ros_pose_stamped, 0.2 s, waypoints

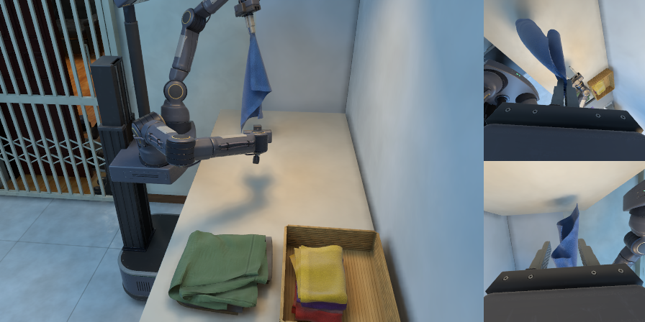R 476 -68 188, -10 94 -31, -99 -11 0, 50. L 431 192 546, 23 -35 -91, 75 -53 39, 3. Base. Camera 592 -1581 973, -10 85 -52, 99 11 -1
right_pose: {position: {x: 0.4759, y: -0.0685, z: 0.1884}, orientation: {x: -0.604, y: 0.540, z: 0.437, w: 0.392}}
right_gripper: {position: 0.0504}
left_pose: {position: {x: 0.4308, y: 0.1916, z: 0.5456}, orientation: {x: 0.873, y: 0.437, z: 0.023, w: 0.214}}
left_gripper: {position: 0.0030}
base: {forward: 0.0000, left: 0.0000, turn_left: 0.000}

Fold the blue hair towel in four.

right_pose: {position: {x: 0.4759, y: -0.0688, z: 0.1884}, orientation: {x: -0.606, y: 0.539, z: 0.435, w: 0.391}}
left_pose: {position: {x: 0.4309, y: 0.1914, z: 0.5467}, orientation: {x: 0.874, y: 0.436, z: 0.023, w: 0.214}}
left_gripper: {position: 0.0000}
base: {forward: 0.0000, left: 0.0003, turn_left: 0.000}
